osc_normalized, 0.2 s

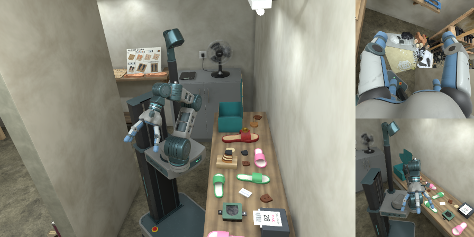R 236 -265 388, 17 -66 -73, -98 -15 -10, 160, tips 0 -93 158, 93 0 158, 0 93 158, -93 0 158. Base. Camera 1161 -703 1073, -71 50 -50, 62 78 -11

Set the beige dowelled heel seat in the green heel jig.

[0.000, 0.000, 0.000, 0.000, 0.000, 0.000, -1.00, 0.000, 0.000, 0.000, 0.000, 0.000, 0.000, 0.000, 0.000, 0.000, 0.000, 0.000, 0.000, 0.010, 0.000, 0.026]
